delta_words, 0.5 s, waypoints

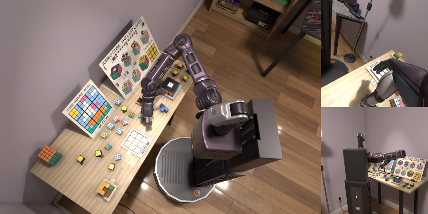R 38 1134 446, 15 99 -2, -18 0 -98, 70, tips 12 -2 105, 20 81 105, 5 81 105, -8 34 55, -18 33 50. Base. Camera 1239, 7 91 41, 100 -8 0

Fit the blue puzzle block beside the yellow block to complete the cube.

R right 54 down 11 away 61 tipaway 1 ccw 41 tipright 3 close 1t500500500i500500500m500500500r500500500l499500499 B500500500
